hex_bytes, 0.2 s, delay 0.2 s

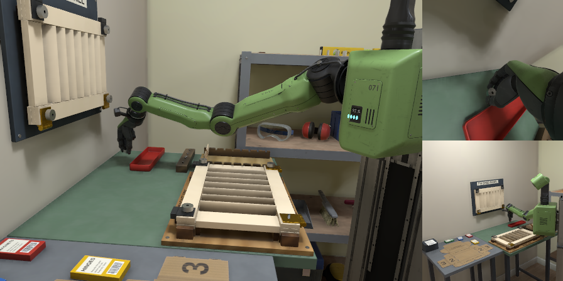R -299 316 1142, 1 100 2, -59 -1 81, 17, tips 15 29 124, 24 60 125, 6 63 126, -10 42 56. Base. Camera 364, 1 23 97, 100 -4 0

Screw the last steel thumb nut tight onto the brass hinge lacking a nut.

6FB75D7307DC7D18FCF87800800800800800800800800800800800800800800800
